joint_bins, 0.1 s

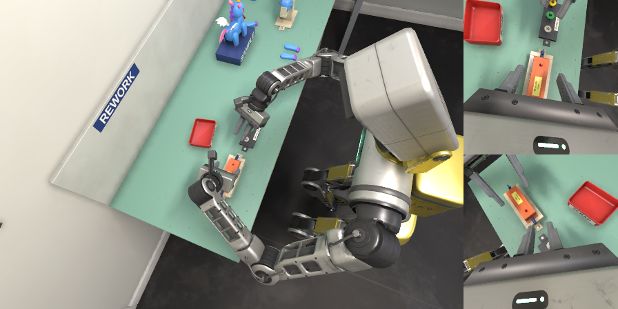R joints 51 35 -50 112 -114 73 -2, 464 -34 119, 30 58 -76, 89 -46 0, 25. L joints 42 26 -27 94 77 -97 130, 468 95 95, -2 -63 -77, -100 4 0, 68. Torso joints 364. Base. Camera 260 350 958, 23 -33 -92, -93 -35 -10

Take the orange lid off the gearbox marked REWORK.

128 128 128 128 128 128 128 58 125 128 128 127 127 130 125 158 128 128 128 128
